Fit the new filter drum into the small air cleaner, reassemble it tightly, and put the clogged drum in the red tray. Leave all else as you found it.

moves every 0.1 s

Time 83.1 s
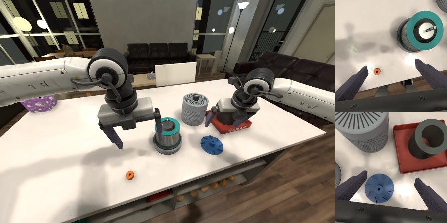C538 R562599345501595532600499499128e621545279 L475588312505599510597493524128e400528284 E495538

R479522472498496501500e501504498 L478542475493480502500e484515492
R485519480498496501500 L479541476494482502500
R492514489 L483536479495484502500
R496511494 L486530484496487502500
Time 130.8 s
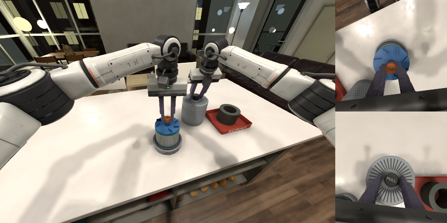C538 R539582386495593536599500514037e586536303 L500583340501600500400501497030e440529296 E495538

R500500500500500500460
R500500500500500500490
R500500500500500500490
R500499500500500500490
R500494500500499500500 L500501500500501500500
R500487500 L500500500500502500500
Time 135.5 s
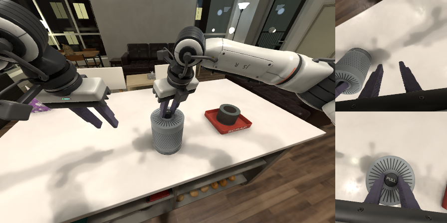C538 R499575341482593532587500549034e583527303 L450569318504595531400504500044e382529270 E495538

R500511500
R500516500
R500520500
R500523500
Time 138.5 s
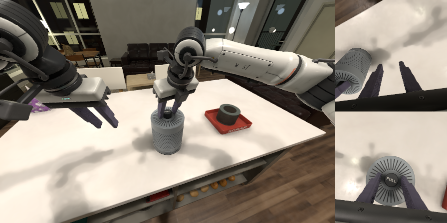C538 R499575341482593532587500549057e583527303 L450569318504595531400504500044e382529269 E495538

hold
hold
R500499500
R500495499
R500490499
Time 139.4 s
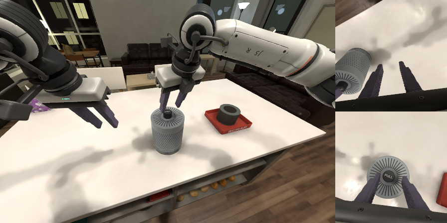C538 R503566339482593532587500549057e585523302 L450569318504595531400504500044e383529269 E495538

R532487489
R540491486
R545493485
R545494485
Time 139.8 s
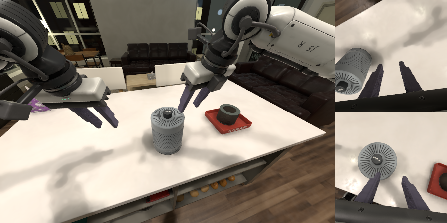C538 R521561333482593532587500549057e600524295 L450569318504595531400504500044e382529269 E495538

R540495487
R533496489499500499500
R524497492
R515498495
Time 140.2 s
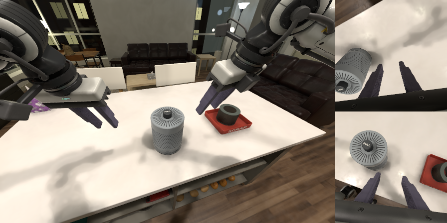C538 R534560329482593532587500549057e611526287 L450569318504595531400504500044e382529269 E495538

R506500498
R501500499
hold
R500500500
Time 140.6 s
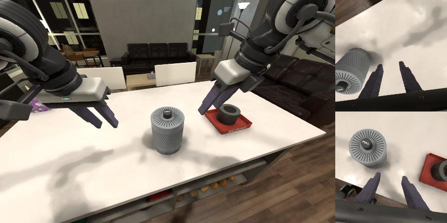C538 R535560328482593532587500549057e613526286 L450569318504595531400504500044e382529269 E495538

hold
hold
hold
hold
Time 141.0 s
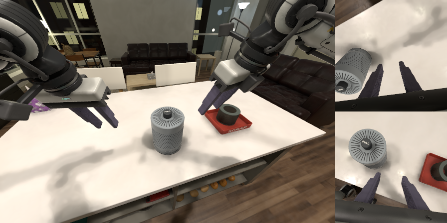C538 R535560328483593532587500549057e613526286 L450569318504595531400504500044e382529269 E495538

done
